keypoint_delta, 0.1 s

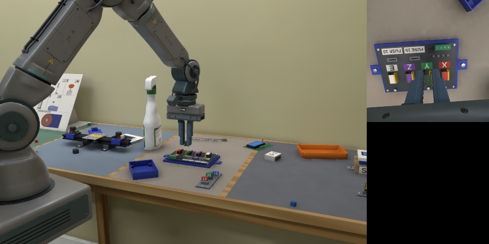R 4 321 1072, -1 100 -1, -93 0 37, 12. Base. Camera 382, 0 23 97, 100 1 0

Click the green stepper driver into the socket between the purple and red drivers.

R502512501491500507514500499 B500500500
